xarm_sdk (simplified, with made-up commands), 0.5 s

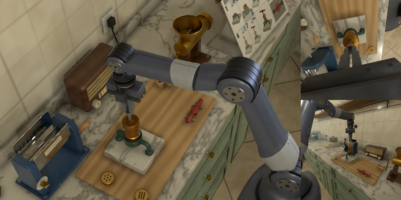R 582 93 263, 0 0 -100, -98 -18 0, 9. Base. Camera 15 715 1296, 39 -51 -77, -83 -56 -5
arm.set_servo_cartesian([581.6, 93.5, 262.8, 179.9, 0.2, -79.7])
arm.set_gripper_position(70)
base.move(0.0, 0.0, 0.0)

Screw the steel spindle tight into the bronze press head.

arm.set_servo_cartesian([581.6, 94.0, 263.1, 179.8, 0.1, -88.0])
arm.set_gripper_position(0)
base.move(0.1, 0.0, 0.0)
